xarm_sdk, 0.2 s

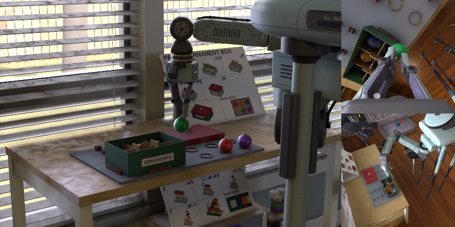R 682 19 164, 0 0 -100, -82 -57 0, 10. Base. Camera -664 948 558, 81 -54 -24, -55 -83 0
arm.set_servo_cartesian([682.0, 18.9, 164.4, -179.9, -0.3, -55.3])
arm.set_gripper_position(69)
base.move(0.0, 0.0, 0.0)

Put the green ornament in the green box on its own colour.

arm.set_servo_cartesian([683.5, 66.7, 163.4, -179.9, -0.3, -70.8])
arm.set_gripper_position(52)
